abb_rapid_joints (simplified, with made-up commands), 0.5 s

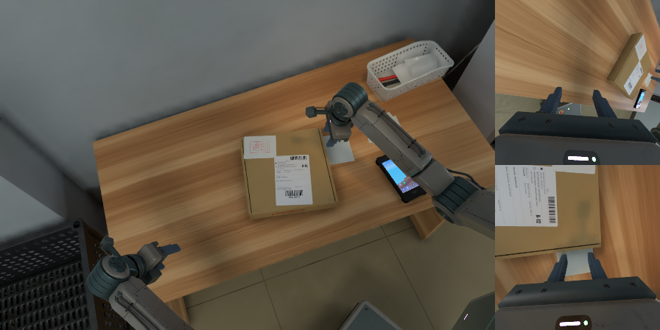R joints 23 22 85 24 -98 -50, 623 -403 835, 17 5 -98, 74 -67 9, 39. L joints 40 4 65 36 -103 -3, 709 173 887, 2 -52 -85, -16 -84 52, 60. Torso joints 791. Camera 312 163 1904, 36 -28 -89, -74 -67 -9
T_ROB_R: MoveAbsJ [22.9,21.9,84.8,24.3,-98.2,-49.5], v10, fine, tool0;
T_ROB_R: g_MoveTo 39.4;
T_ROB_L: MoveAbsJ [40.3,4.2,64.9,36.0,-102.7,-3.0], v10, fine, tool0;
T_ROB_L: g_MoveTo 60.0;
Set_torso [790.9];

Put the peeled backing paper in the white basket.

T_ROB_R: MoveAbsJ [20.1,25.6,77.9,32.7,-93.6,-52.9], v150, fine, tool0;
T_ROB_L: MoveAbsJ [40.3,4.2,64.9,35.8,-102.7,-3.0], v10, fine, tool0;
